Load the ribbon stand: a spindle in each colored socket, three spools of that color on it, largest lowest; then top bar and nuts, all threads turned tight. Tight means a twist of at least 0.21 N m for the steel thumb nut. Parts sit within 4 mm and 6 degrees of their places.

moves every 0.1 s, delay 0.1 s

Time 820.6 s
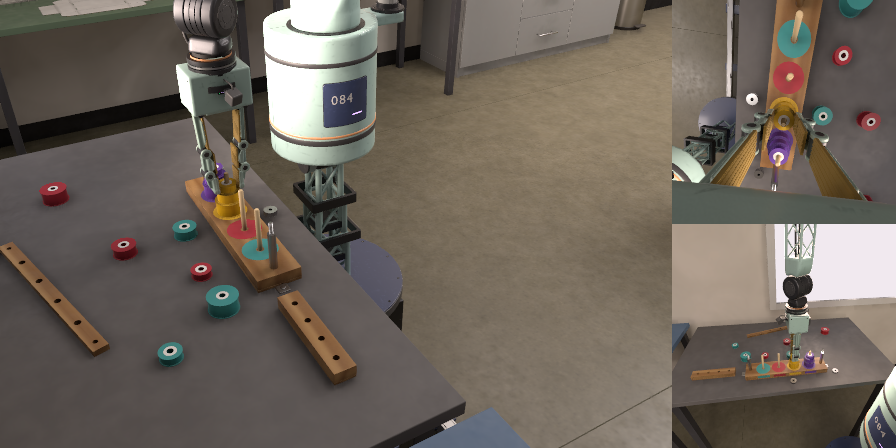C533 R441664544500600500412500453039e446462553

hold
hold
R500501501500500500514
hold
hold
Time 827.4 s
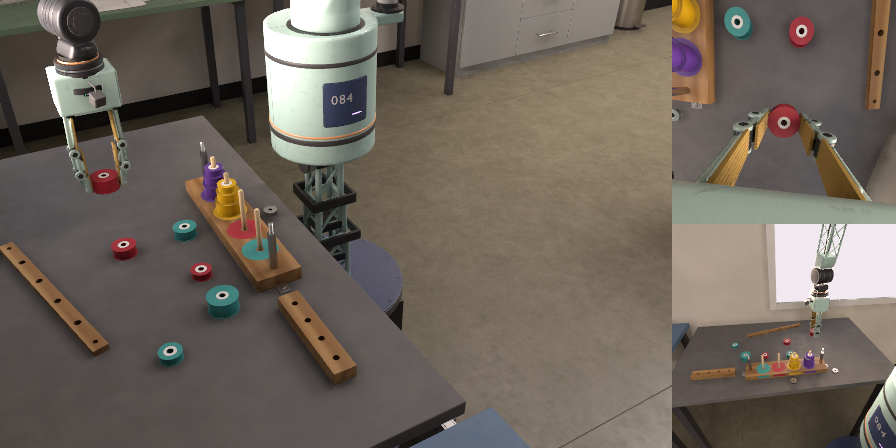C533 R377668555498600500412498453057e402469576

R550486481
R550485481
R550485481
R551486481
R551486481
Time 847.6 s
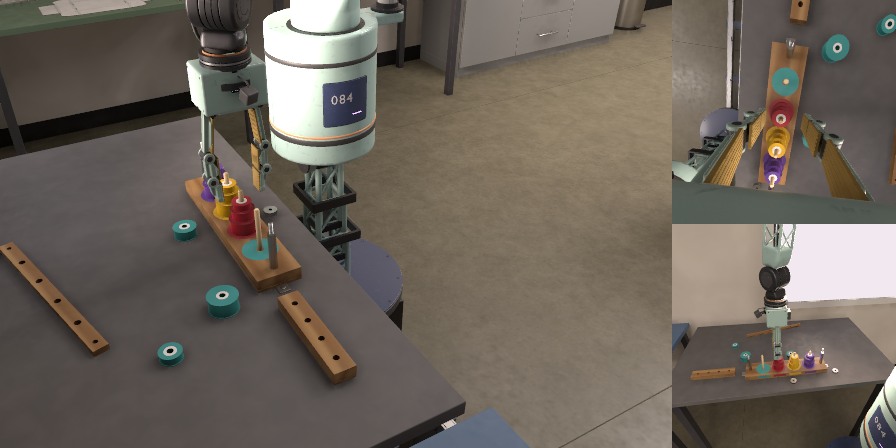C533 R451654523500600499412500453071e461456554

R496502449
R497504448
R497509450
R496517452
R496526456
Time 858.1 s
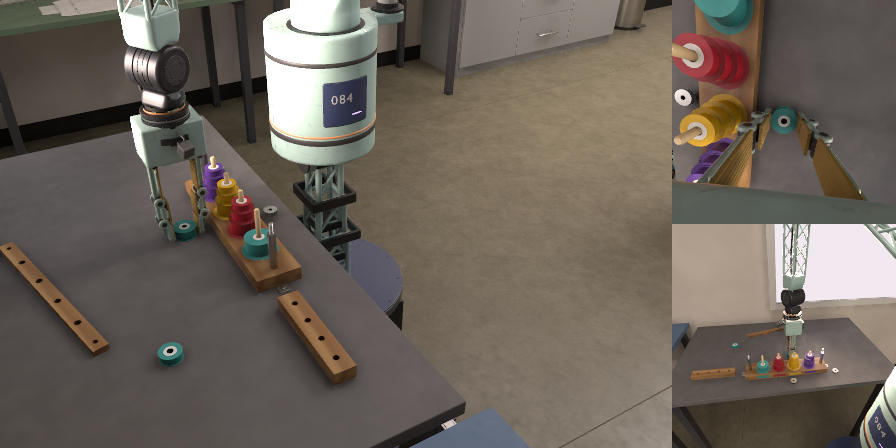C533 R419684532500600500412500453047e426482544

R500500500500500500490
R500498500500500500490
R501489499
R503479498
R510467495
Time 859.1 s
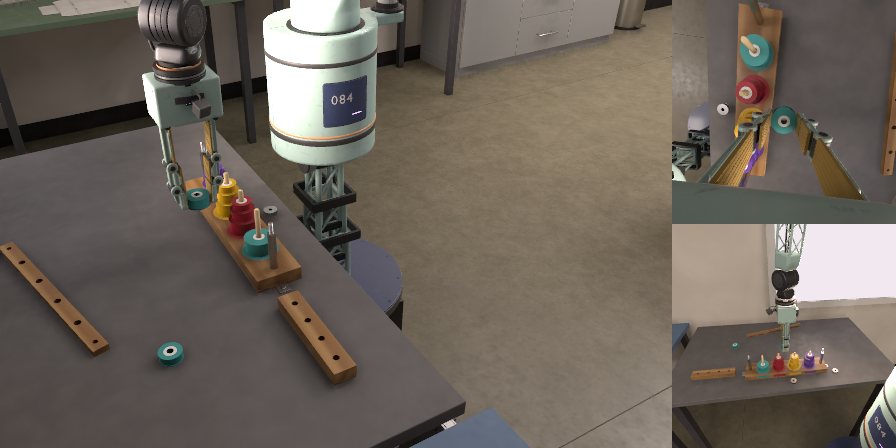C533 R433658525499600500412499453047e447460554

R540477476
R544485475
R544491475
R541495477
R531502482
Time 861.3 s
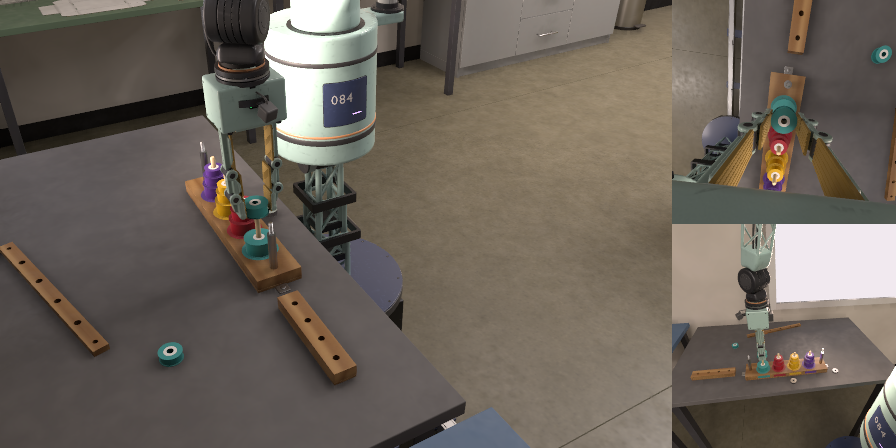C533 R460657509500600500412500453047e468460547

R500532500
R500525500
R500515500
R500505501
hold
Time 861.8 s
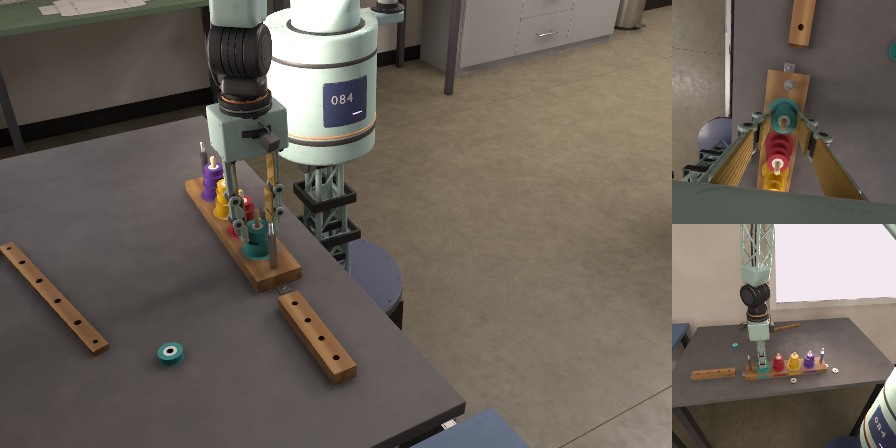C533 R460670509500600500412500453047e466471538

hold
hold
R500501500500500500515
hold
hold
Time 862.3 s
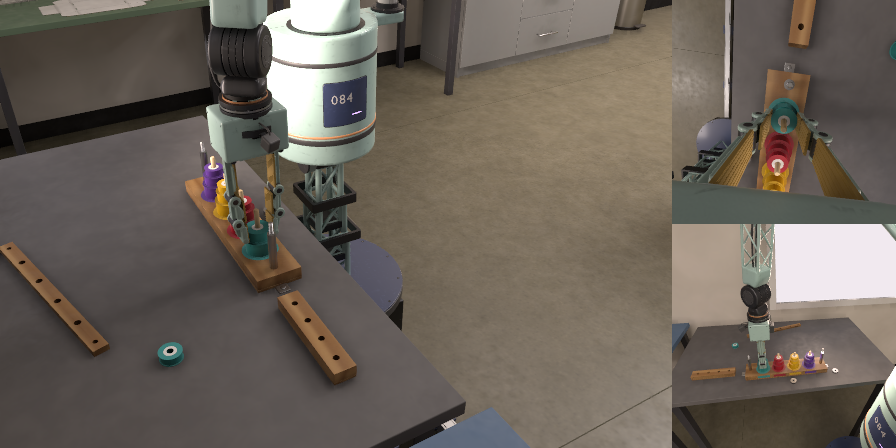C533 R460670509500600500412500453047e466471538

hold
hold
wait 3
R500490500500500500492
R500478499
R500464498
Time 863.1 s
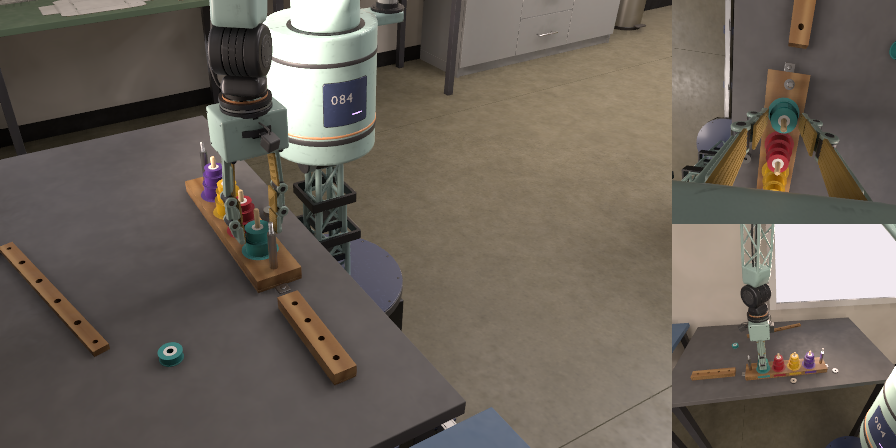C533 R460669509500600500412500453062e467470539

R497458494
R492465483
R486478469
R481493459
R479501456
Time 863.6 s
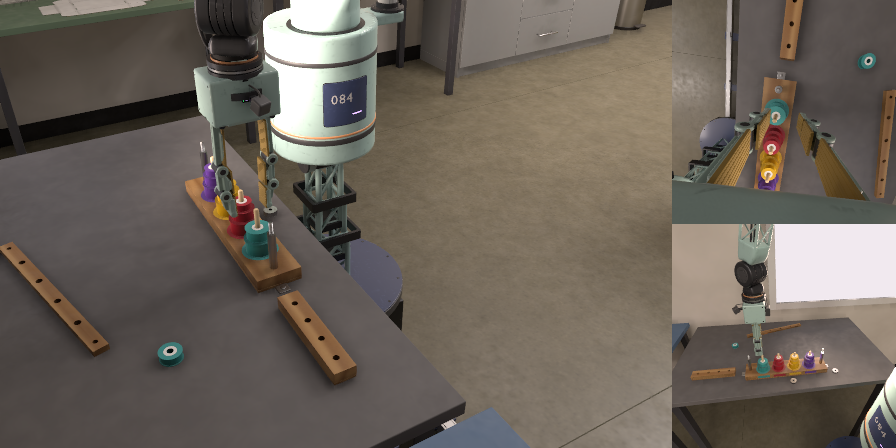C533 R456650499500600500412500453054e467460548

R479510455
R479517456
R479522457
R479524457
R480524457
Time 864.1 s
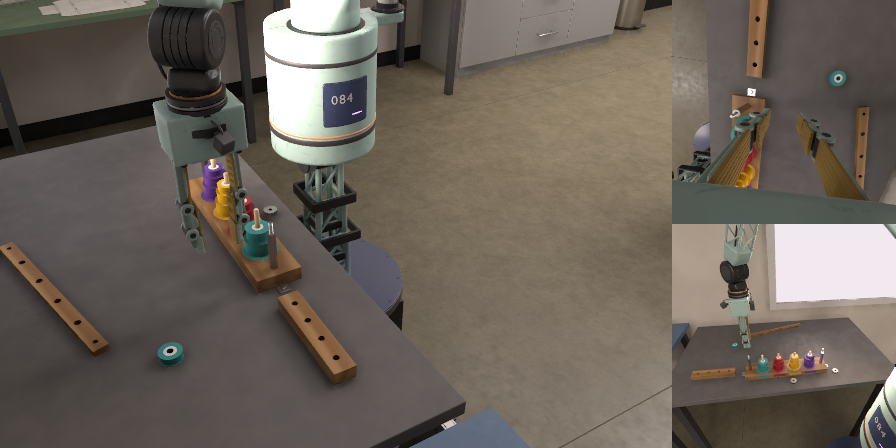C533 R446656478501600502412502453054e461472538

R480523457
R479524457
R480524457
R481524460
R483523464
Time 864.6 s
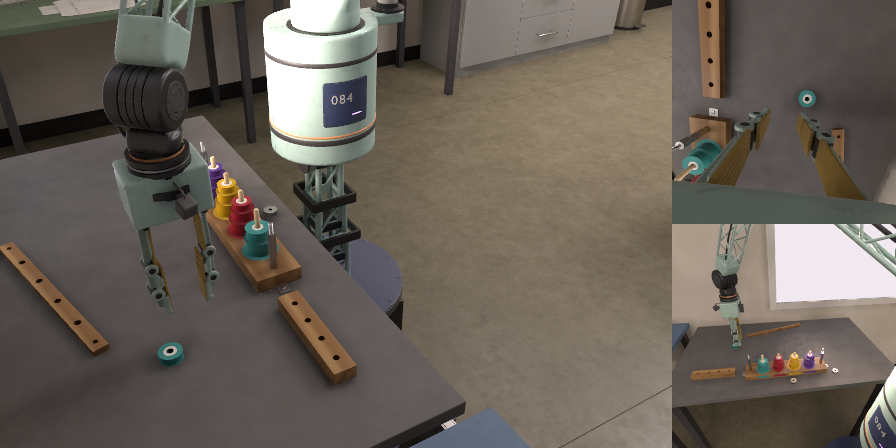C533 R435668455501600502412502453054e454492525

R488521474
R494518485
R497510494
hold
R500500500
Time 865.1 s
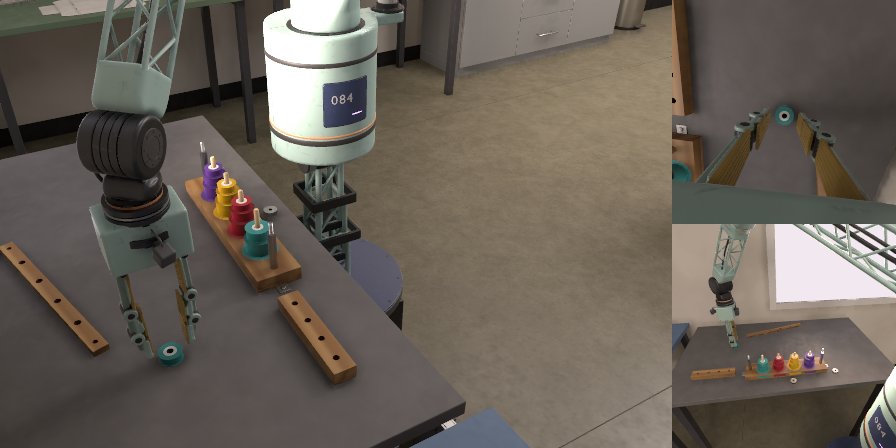C533 R429678443501600502412501453054e451506518

hold
hold
hold
R501506500
R501513500
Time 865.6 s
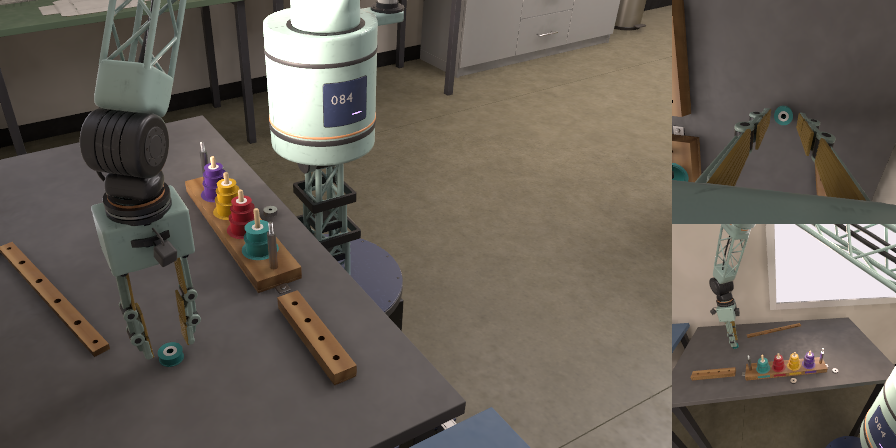C533 R429678443500600500412500453054e451505519

R500516500
R500513500
R500507500
hold
hold
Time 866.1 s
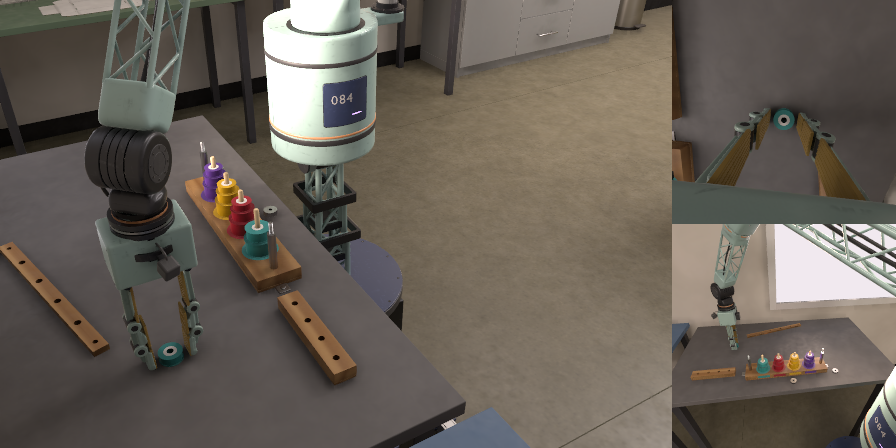C533 R429684443500600500412500453054e451510517

hold
R500501500500500500460
R500500500500500500460
R500500500500500500460
R500500500500500500460
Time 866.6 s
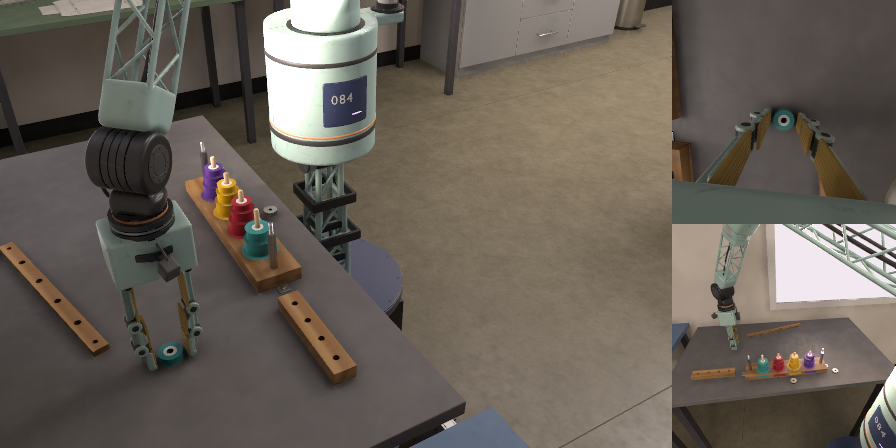C533 R429684443500600500412500453046e451510517

R500500500500500500490
R500500500500500500490
R500499501500500500490
R501491502
R502482505
R508477516
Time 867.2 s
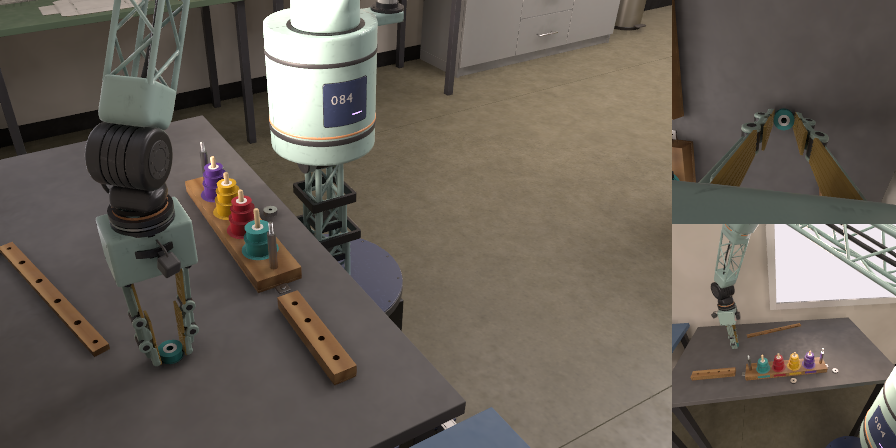C533 R429682444500600500412500453039e451508517

R514477528
R518477537
R519476541
R519477542
R519477542
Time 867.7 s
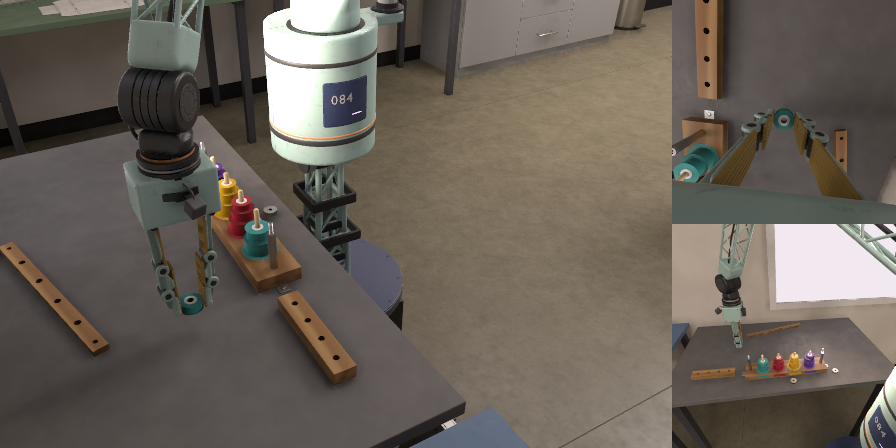C533 R438669461499600497412498453039e456489526

R519477541
R520477541
R520477542
R519477542
R520479542
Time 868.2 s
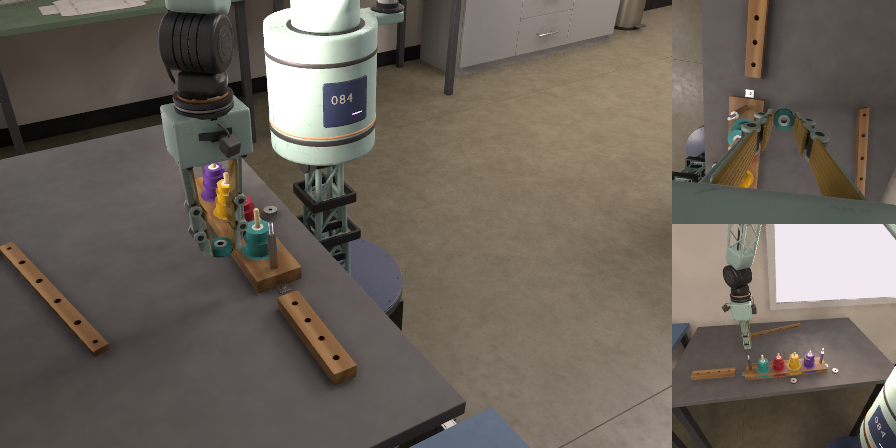C533 R449657484499600497412498453039e462470539

R520482542
R520488542
R518494540
R514503530
R509508518
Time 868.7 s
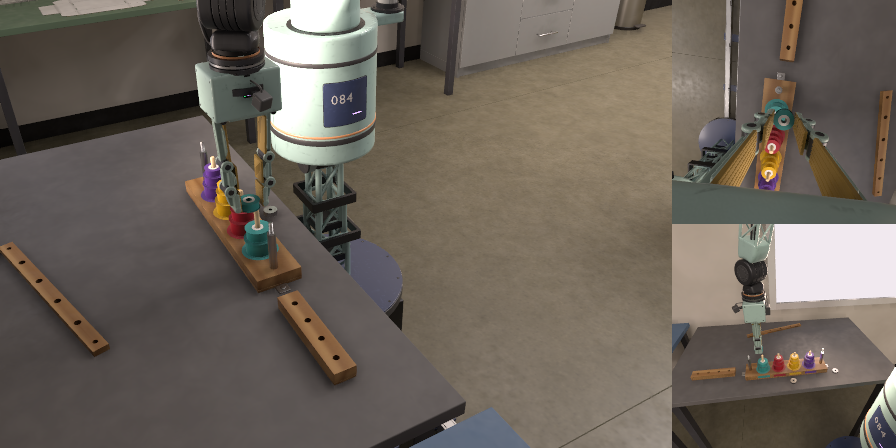C533 R459650506499600498412498453039e469457551

R504507508
hold
hold
hold
R499504499
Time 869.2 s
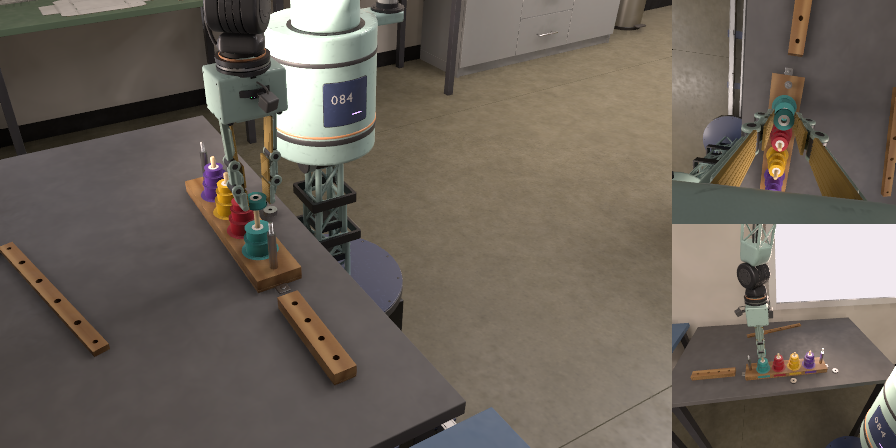C533 R461652509500600500412500453039e470457550

R499508499
R499512499
R500514500
R500519500
R500522500
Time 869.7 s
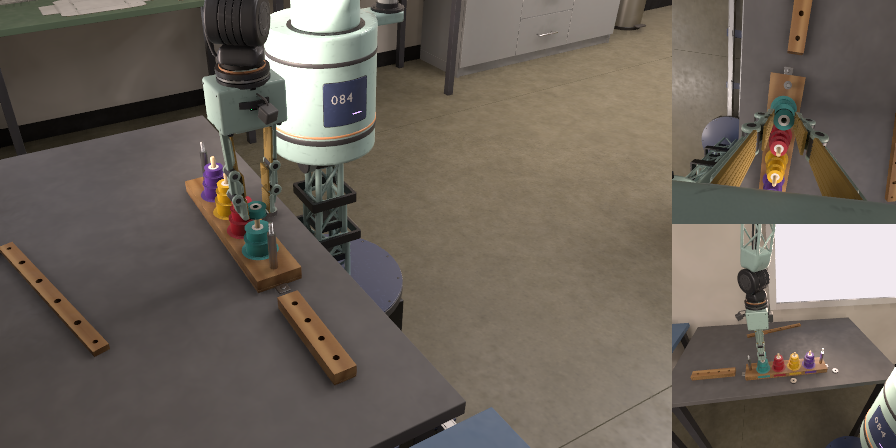C533 R460658509500600500412500453039e468461547

R500518500
R500511501
R501504501
hold
R500501500
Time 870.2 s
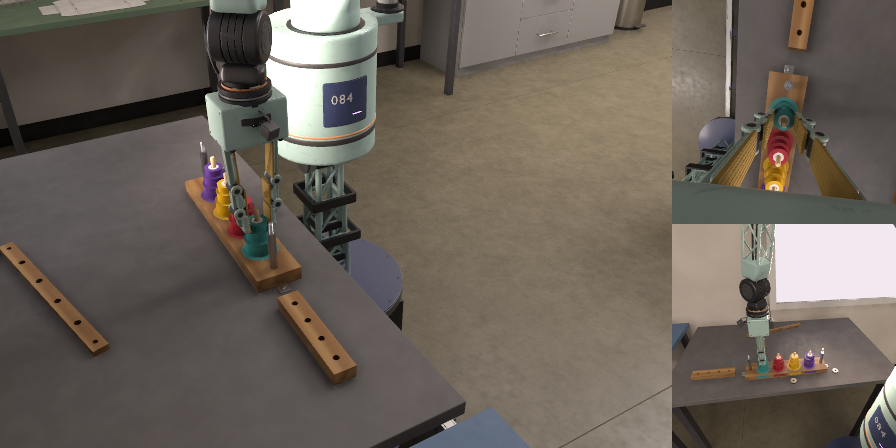C533 R460664509500600500412500453039e467466541

hold
R500501500500500500514
hold
hold
hold
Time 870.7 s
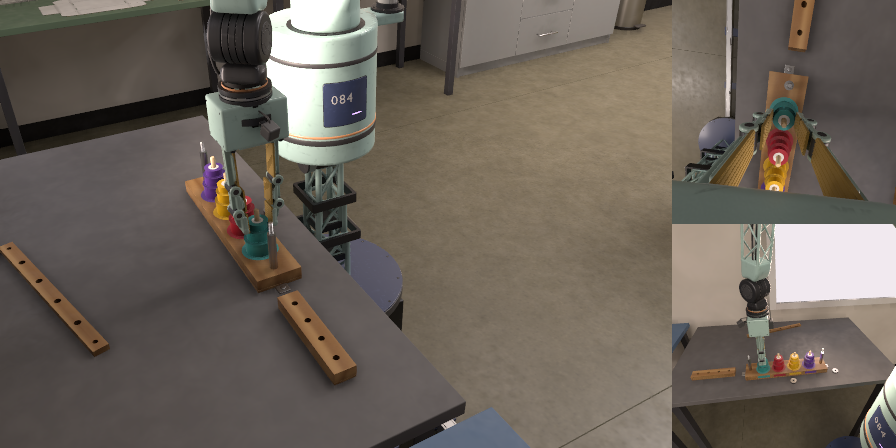C533 R460664509500600500412500453050e467466541

hold
hold
R500489500500500500492
R498477499
R490470498
R479472495500498500500
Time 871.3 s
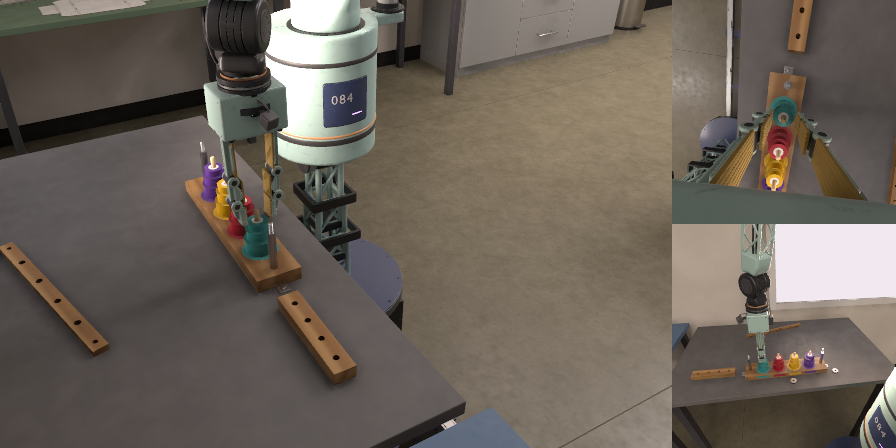C533 R460658508500600499412500453045e468463544

R465485490501497500500
R454499488501497500500
R448510485500496500500
R448513487500496500500
R448514487500496501500
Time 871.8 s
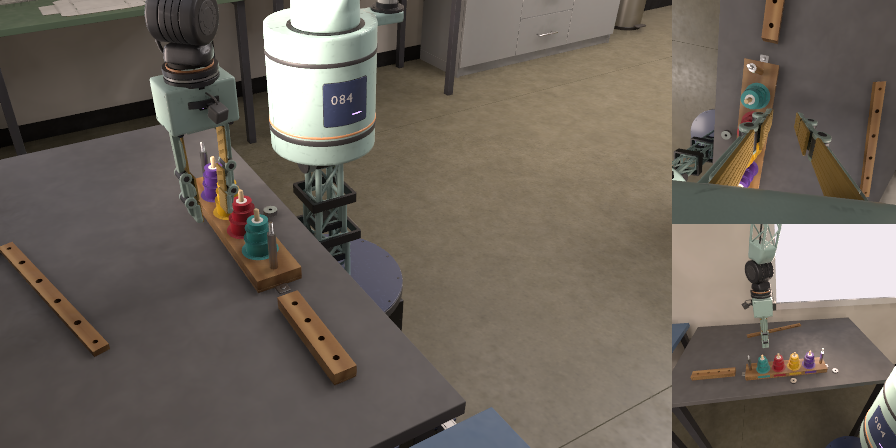C533 R438654503501600500415501447045e456462549

R448516487500496502500
R449516487499496502500
R449516486498496502500
R448516486499496502500
R448515487499496502500
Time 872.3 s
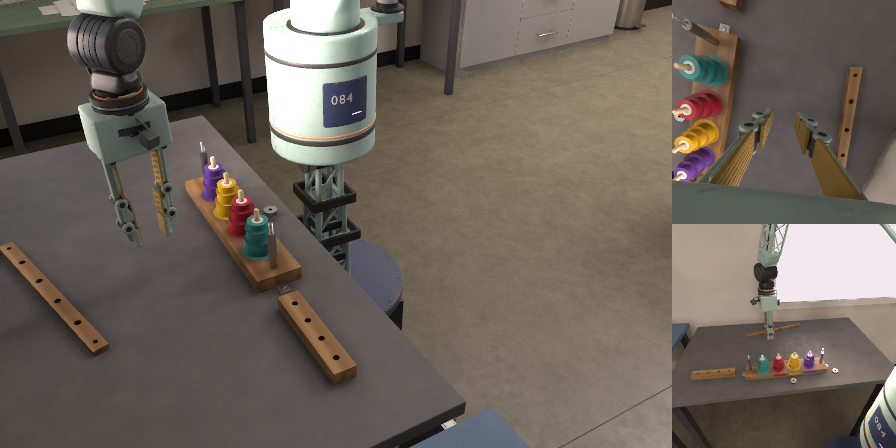C533 R410663496502600501419502441045e437473546

R448516487499497502500
R448516487499497502500
R448516487499496502500
R449516487498496502500
R451516487498496502500
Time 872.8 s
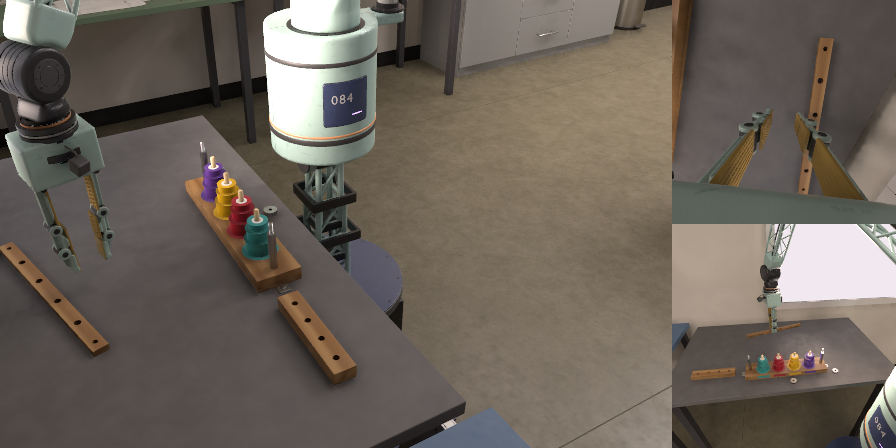C533 R382671489502600501424503435045e419487544

R455516488499497503500
R468516491499498503500
R481516495
R492510498498499502500
hold
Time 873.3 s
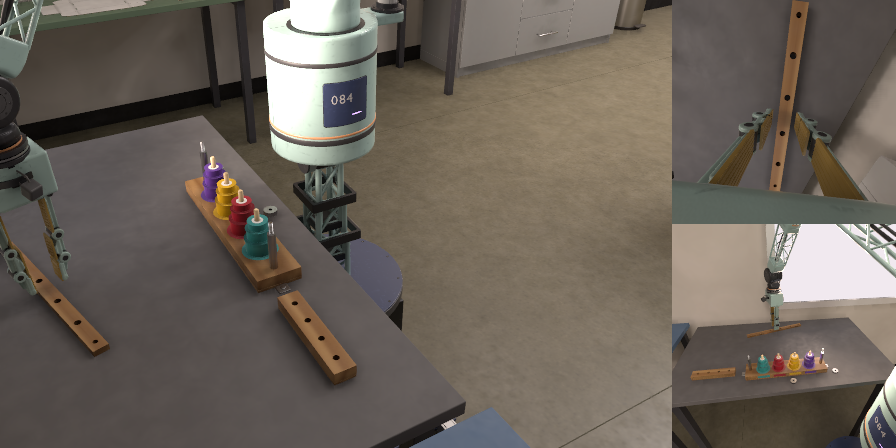C533 R365679484502600501426502432045e408501543

hold
hold
R500506500500500501496
R501511500
R501513500
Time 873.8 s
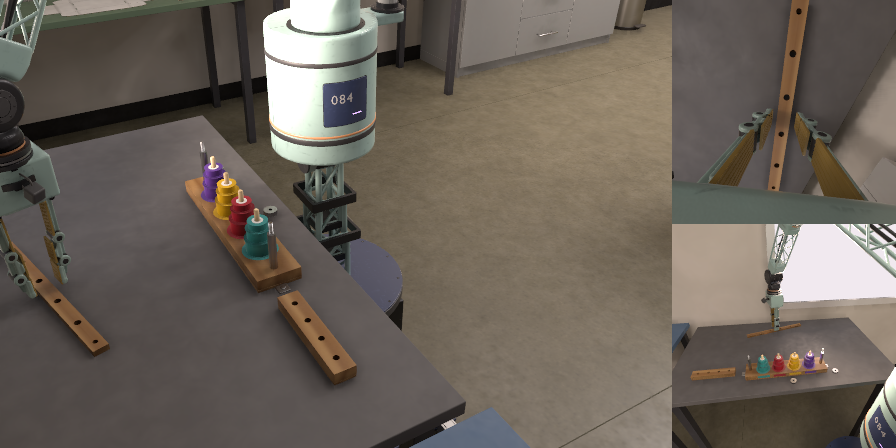C533 R365680484500600500427500432044e407502542

R500511500
R500506500
hold
hold
hold
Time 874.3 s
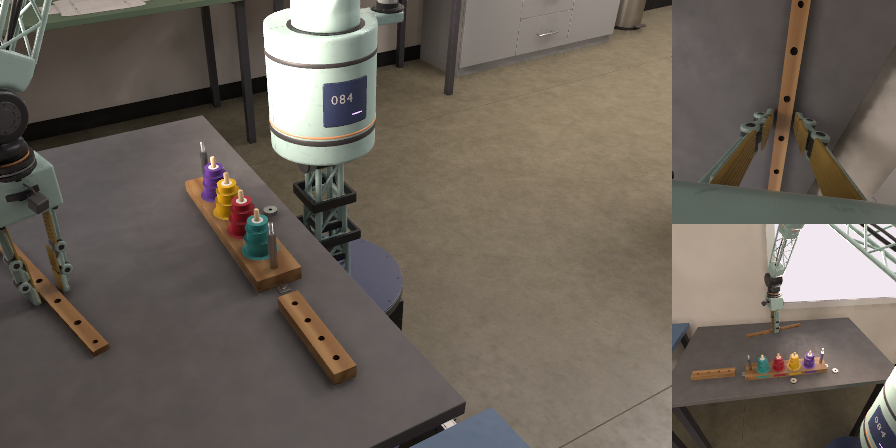C533 R365684484500600500427500432041e407505541

hold
R500500500500500500460
hold
hold
hold
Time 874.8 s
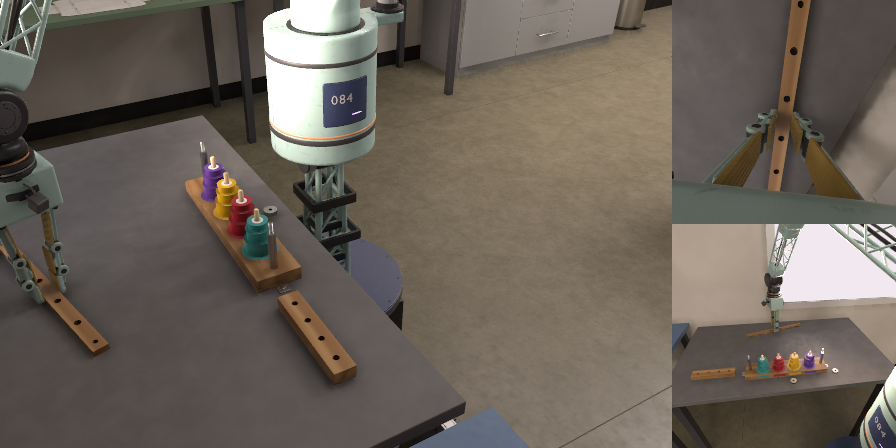C533 R365684484500600500427500432027e407505541

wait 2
R501495500
R503485502
R512479508500501500500
R526479516500502500500
R538482524501503500500
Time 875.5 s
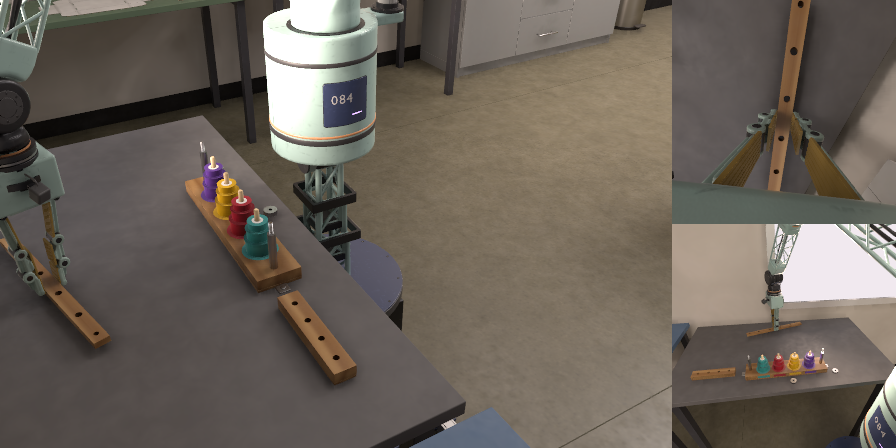C533 R367679486500600499426499432027e409499543

R543481527501504499500
R545480529502504498500
R545481529502504498500
R545482529502504498500
R545482529502504498500
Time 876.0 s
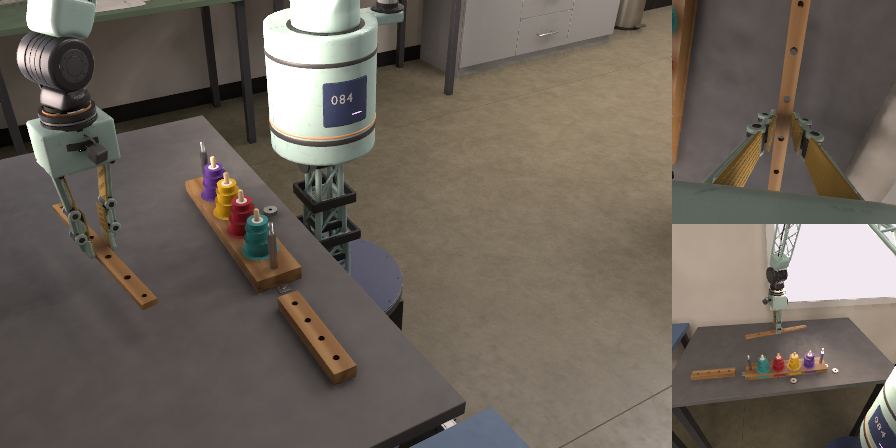C533 R390669500498600498422497438027e422480548

R545482528503504498500
R545481528503504498500
R545481528502504498500
R545481529502504498500
R545482529502504498500
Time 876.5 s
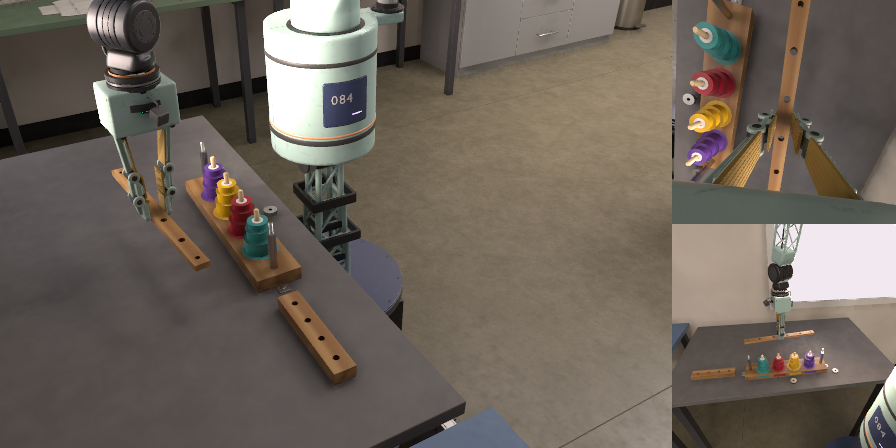C533 R414659515498600498417498444027e437465555

R545483529502504498500
R544483528502504498500
R544484528502504498500
R537491524502503498500
R526501516502502498500
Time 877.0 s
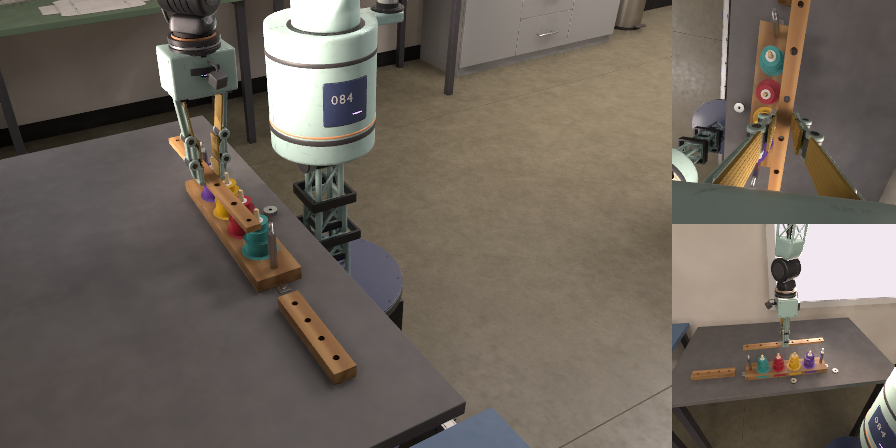C533 R439650531498600499413498451027e453451562

R513506508502502498500
R504504503
hold
hold
hold
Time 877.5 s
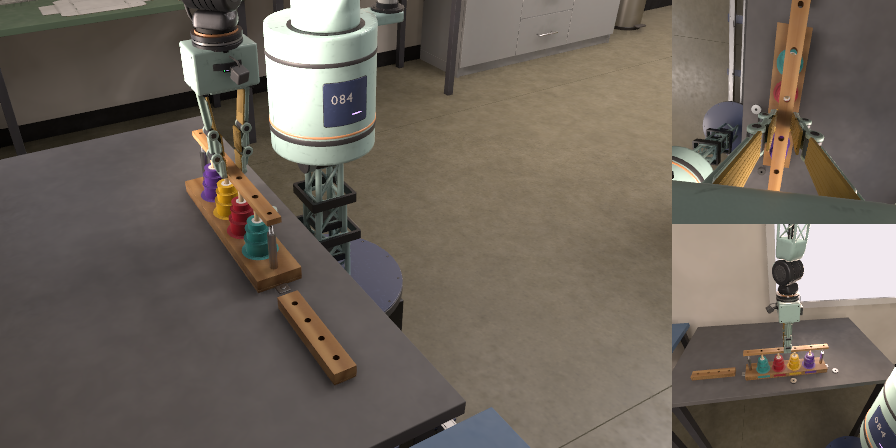C533 R446650535500600500412500453027e456451561

R500505500
R500510500
R500513499
R500513500
R500513500
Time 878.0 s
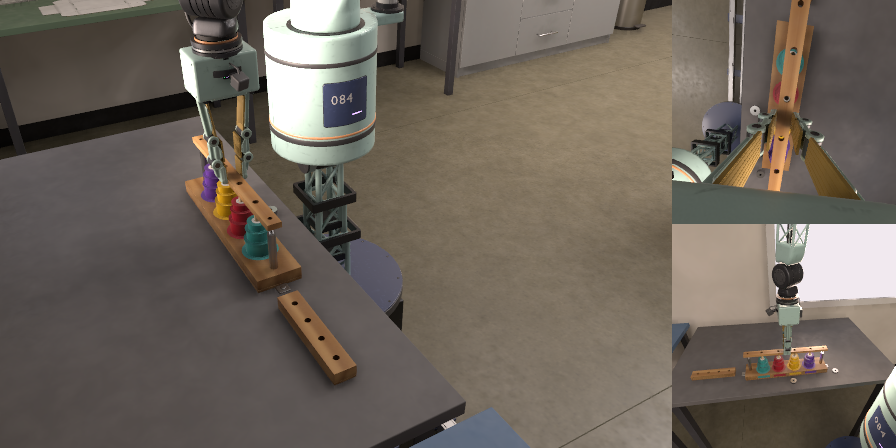C533 R446654535500600500412500453027e455454558

R500512500
R500507500
hold
hold
R500501500500500500513
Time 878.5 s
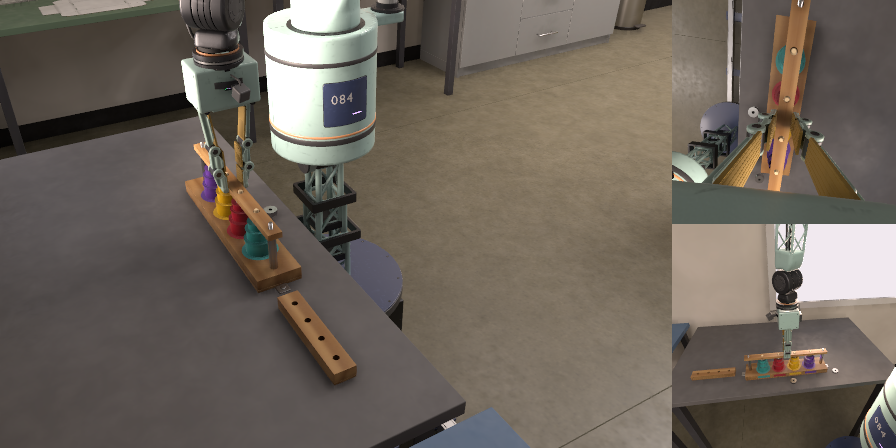C533 R446658535500600500412500453027e454458554

hold
hold
hold
hold
hold
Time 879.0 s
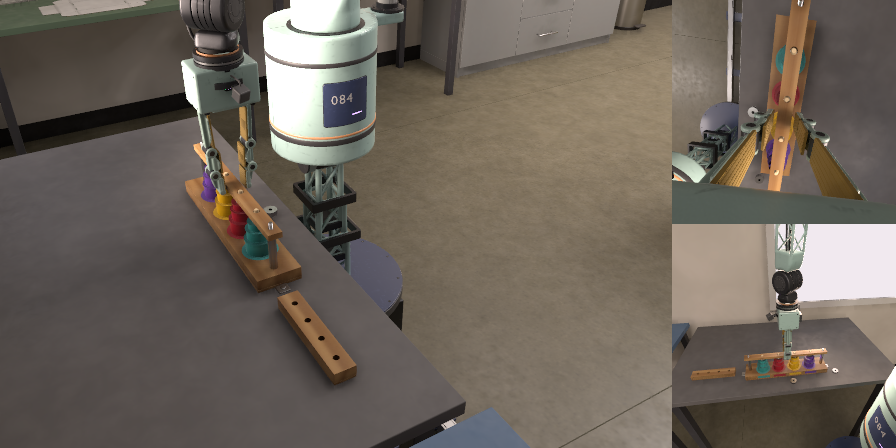C533 R446659535500600500412500453041e454458554

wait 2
R500489500
R500479500
R500474501
R500478500
R500486500
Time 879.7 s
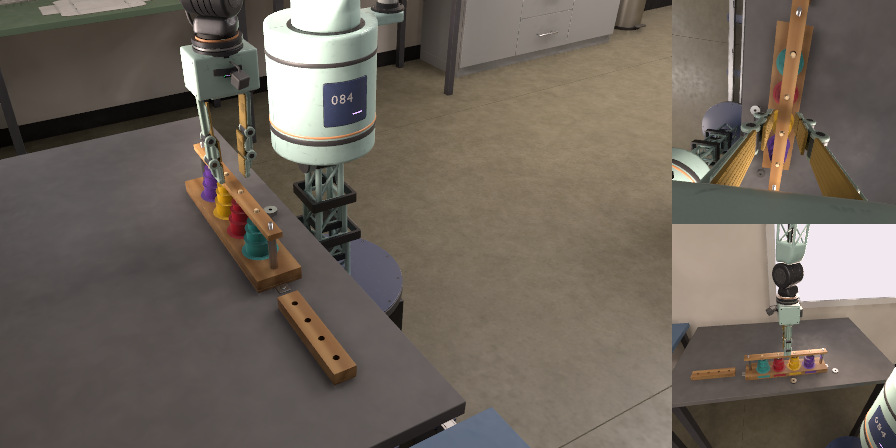C533 R446651535500600500412500453041e456452560

R500495500500500500500
hold
hold
hold
R500500500 B496499500
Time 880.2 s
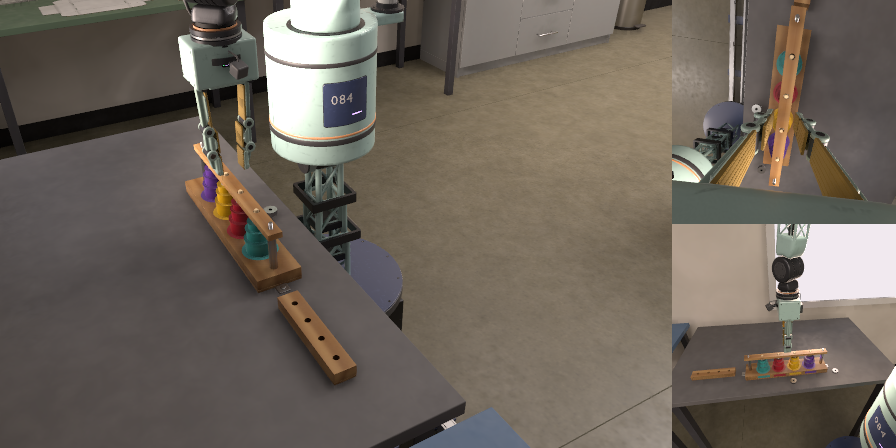C533 R446648535500600500412500453041e457449563

B487499500
B477500500
B468500500
B460499500
B452499500
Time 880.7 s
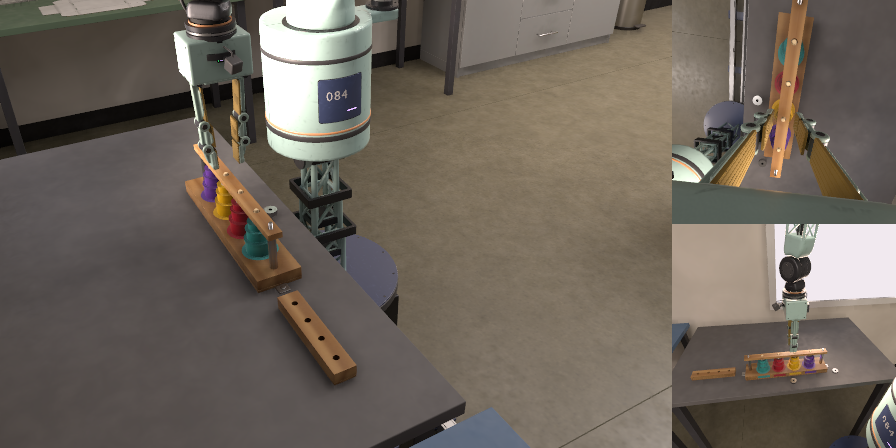C533 R442648543500600500412500453041e453449571

B446499500
B442498500
B438499500
B436499501
B435498501
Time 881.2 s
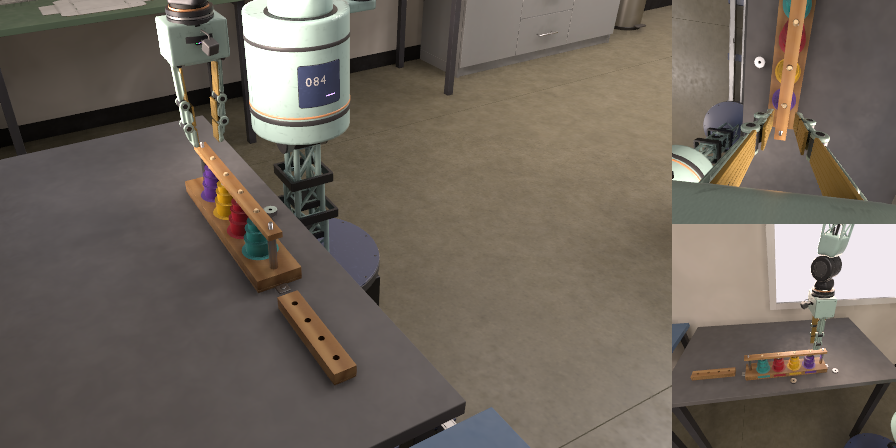C533 R428648569500600500412500453041e439449597

B436499500
B438499500
B442499500
B446499500
B452499500
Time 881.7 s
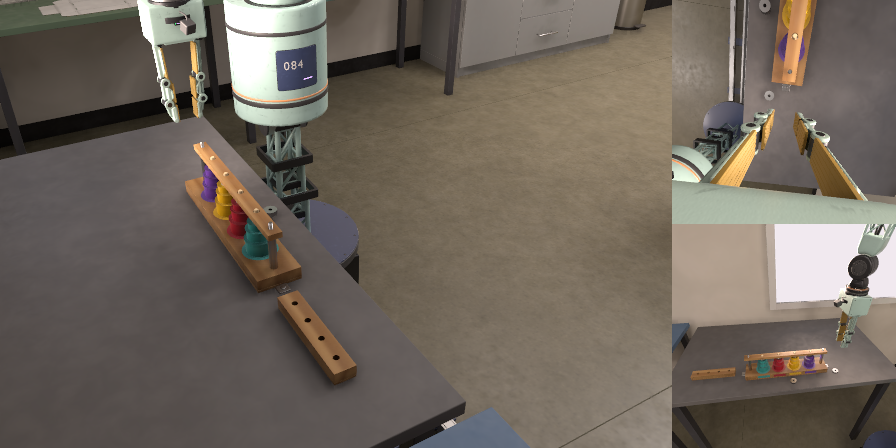C533 R412648599500600500412500453041e423449627

B459499500
B468499500
B477500500
B486500500
hold
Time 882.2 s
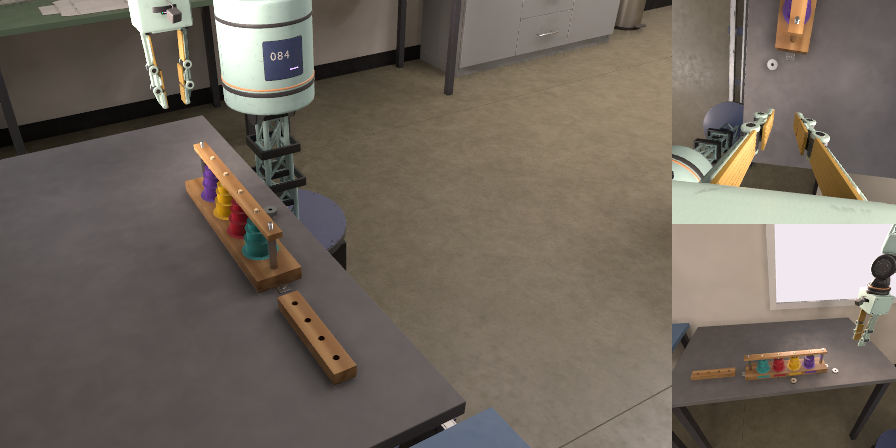C533 R402648617500600499412500453041e413449645

hold
hold
hold
hold
hold
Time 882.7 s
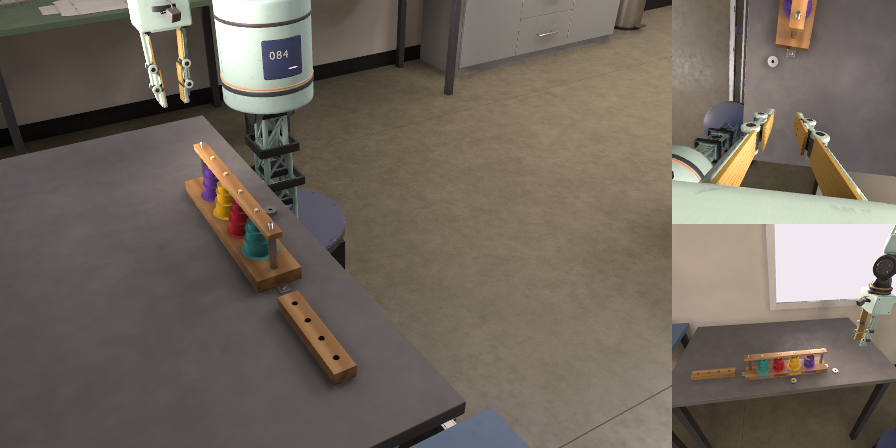C533 R402648618500600500412500453041e413449646

R503503498500493500503
R506507495500485500500
R511511491500475500500
R514514488500468500500
R515516487500464500500
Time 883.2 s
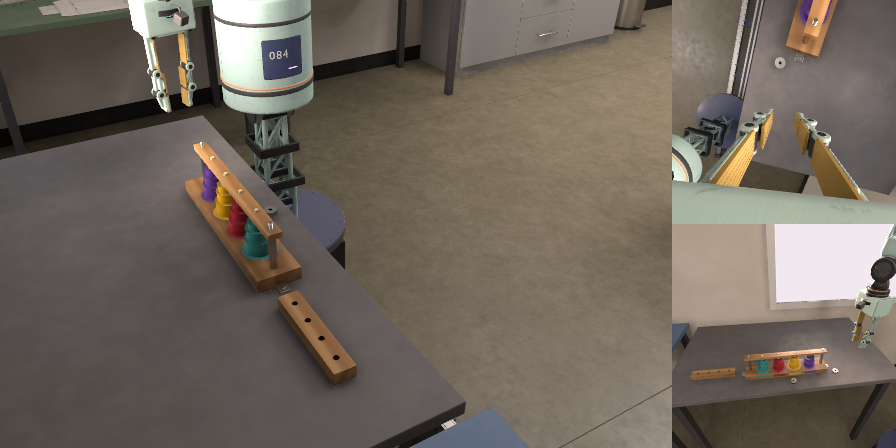C533 R404651616500600500424500435044e414451643

R515516487500463500500
R515515487499464500500
R516516488499464499500
R515516488499464499500
R515516488499464499500
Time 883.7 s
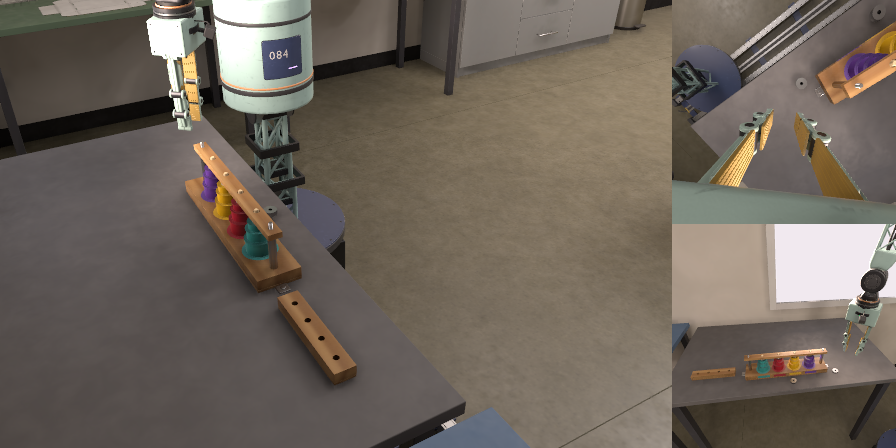C533 R413659609500600501483501401044e419459632

R516515487499464500500
R515516487499463500500
R516516487499464500500
R515516487499464499500
R515516487500464499500
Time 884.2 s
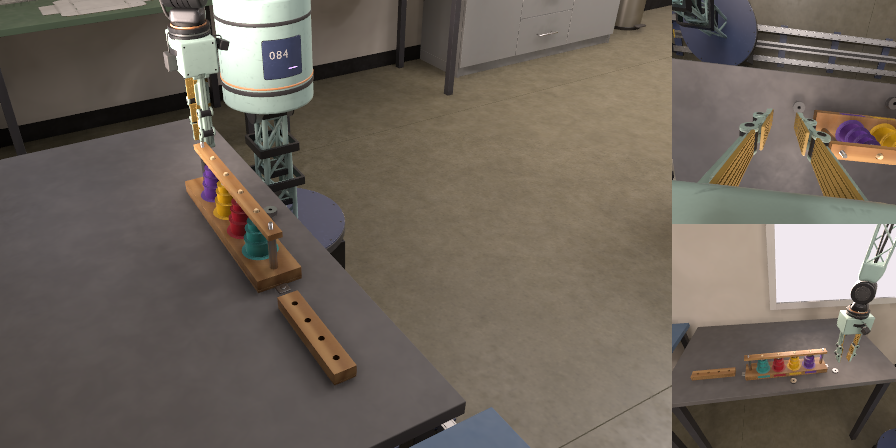C533 R421668602500600500551501414044e425467623

R514517488499465500500
R511518491499475500500
R507517495499486499500
R503511498499494499500
hold
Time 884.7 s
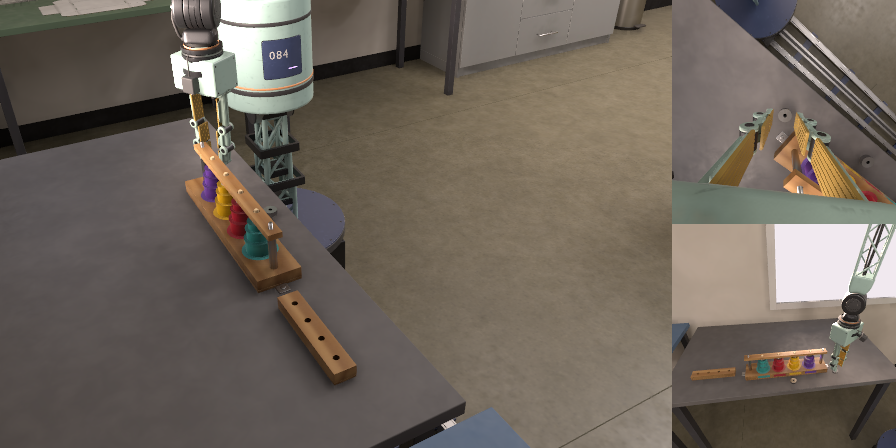C533 R427677597500600501587500450044e430476614

hold
hold
R500506500500500500500
R499511500
R499514500
